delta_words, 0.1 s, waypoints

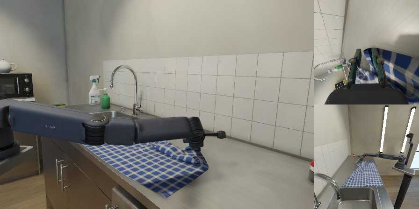R 170 304 834, 22 55 80, 4 82 -57, 29. Camera 1247, 0 17 99, 100 -2 0

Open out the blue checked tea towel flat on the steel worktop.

R away 6 tipaway 0
